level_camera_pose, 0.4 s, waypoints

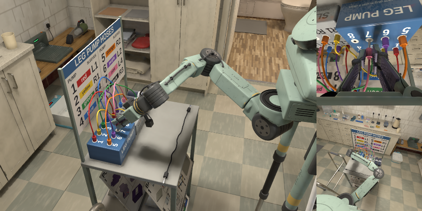R -162 724 845, -61 73 30, -43 1 -90, 16. Camera 858, 0 60 80, 100 1 0
R460681461439573530457501410016

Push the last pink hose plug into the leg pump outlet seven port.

R459682461456587522456501410006
